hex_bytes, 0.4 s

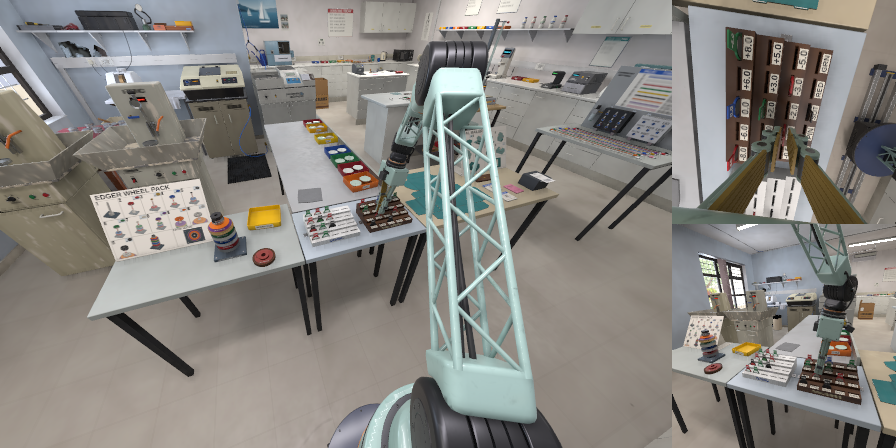R 233 698 937, -16 99 -6, 33 0 -94, 14. Camera 786, 0 65 76, 100 0 0

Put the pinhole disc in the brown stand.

61F7FB6038118417FFE5C
